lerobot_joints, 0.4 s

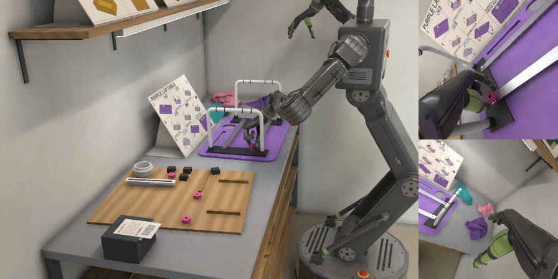R joints 52 79 -7 129 -94 103 -139, 353 -345 410, -1 0 -100, 100 -1 -1, 96, tips 15 -12 123, 21 106 124, 4 106 125, -13 107 122, -28 104 102. L joints 39 54 -74 121 14 -80 76, 408 234 43, -2 14 -99, -99 -12 0, 8, tips -3 -30 124, 32 -63 126, 6 -45 70, -10 -41 62, -21 -40 56. Torso joints 464. Base. Camera -176 1846 742, 41 -84 -36, -91 -42 -5
{"right_j1.pos": 51.8, "right_j2.pos": 78.7, "right_j3.pos": -7.4, "right_j4.pos": 128.9, "right_j5.pos": -93.8, "right_j6.pos": 103.2, "right_j7.pos": -139.1, "right_grip.pos": 100, "right_thumb_x.pos": 15.0, "right_thumb_y.pos": -12.1, "right_thumb_z.pos": 123.1, "right_index_x.pos": 21.1, "right_index_y.pos": 105.7, "right_index_z.pos": 124.2, "right_middle_x.pos": 4.0, "right_middle_y.pos": 106.3, "right_middle_z.pos": 125.3, "right_ring_x.pos": -12.5, "right_ring_y.pos": 106.7, "right_ring_z.pos": 121.6, "right_little_x.pos": -28.1, "right_little_y.pos": 104.4, "right_little_z.pos": 102.2, "left_j1.pos": 39.0, "left_j2.pos": 54.2, "left_j3.pos": -74.0, "left_j4.pos": 121.3, "left_j5.pos": 13.7, "left_j6.pos": -79.7, "left_j7.pos": 75.8, "left_grip.pos": 9, "left_thumb_x.pos": -2.6, "left_thumb_y.pos": -30.2, "left_thumb_z.pos": 124.4, "left_index_x.pos": 32.0, "left_index_y.pos": -62.5, "left_index_z.pos": 125.5, "left_middle_x.pos": 6.5, "left_middle_y.pos": -44.6, "left_middle_z.pos": 69.8, "left_ring_x.pos": -10.2, "left_ring_y.pos": -41.3, "left_ring_z.pos": 62.1, "left_little_x.pos": -21.5, "left_little_y.pos": -40.5, "left_little_z.pos": 55.9, "t1.pos": 464.3, "forward.pos": 0.0, "left.pos": 0.0, "turn_left.pos": 0.0}

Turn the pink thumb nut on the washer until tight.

{"right_j1.pos": 51.8, "right_j2.pos": 78.7, "right_j3.pos": -7.4, "right_j4.pos": 128.9, "right_j5.pos": -93.8, "right_j6.pos": 103.2, "right_j7.pos": -139.0, "right_grip.pos": 100, "right_thumb_x.pos": 14.9, "right_thumb_y.pos": -12.0, "right_thumb_z.pos": 123.1, "right_index_x.pos": 21.1, "right_index_y.pos": 105.6, "right_index_z.pos": 124.3, "right_middle_x.pos": 3.9, "right_middle_y.pos": 106.3, "right_middle_z.pos": 125.3, "right_ring_x.pos": -12.6, "right_ring_y.pos": 106.7, "right_ring_z.pos": 121.6, "right_little_x.pos": -28.2, "right_little_y.pos": 104.3, "right_little_z.pos": 102.2, "left_j1.pos": 39.1, "left_j2.pos": 54.2, "left_j3.pos": -74.0, "left_j4.pos": 121.3, "left_j5.pos": 13.7, "left_j6.pos": -79.7, "left_j7.pos": 75.7, "left_grip.pos": 17, "left_thumb_x.pos": 14.7, "left_thumb_y.pos": -27.0, "left_thumb_z.pos": 124.2, "left_index_x.pos": 15.7, "left_index_y.pos": -64.9, "left_index_z.pos": 125.1, "left_middle_x.pos": 6.4, "left_middle_y.pos": -44.6, "left_middle_z.pos": 69.9, "left_ring_x.pos": -10.3, "left_ring_y.pos": -41.2, "left_ring_z.pos": 61.3, "left_little_x.pos": -21.1, "left_little_y.pos": -40.5, "left_little_z.pos": 56.0, "t1.pos": 464.3, "forward.pos": 0.1, "left.pos": 0.0, "turn_left.pos": 0.0}
